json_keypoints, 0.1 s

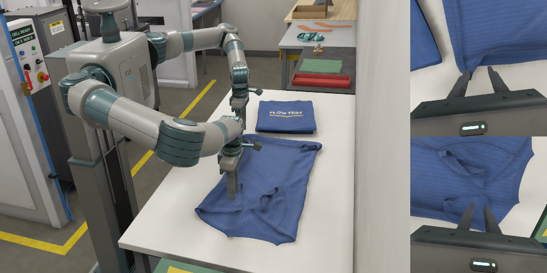R 491 -90 886, 0 0 -100, 1 -100 0, 30. L 409 328 901, 0 -1 -100, 2 -100 1, 55. Base. Camera 803 -1069 1687, -33 81 -49, 94 34 -7
{"right": {"points": [491.8, -90.2, 1005.7, 491.1, -65.1, 885.7, 491.7, -115.3, 885.7]}, "left": {"points": [408.8, 329.4, 1020.8, 409.8, 290.8, 901.1, 408.5, 366.0, 900.5]}, "base": [0.0, 0.0, 0.000]}

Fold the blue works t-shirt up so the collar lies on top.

{"right": {"points": [495.9, -85.4, 1002.9, 495.3, -60.1, 883.0, 495.9, -110.4, 882.9]}, "left": {"points": [385.7, 352.8, 1010.8, 386.5, 314.5, 891.1, 385.2, 389.8, 890.6]}}
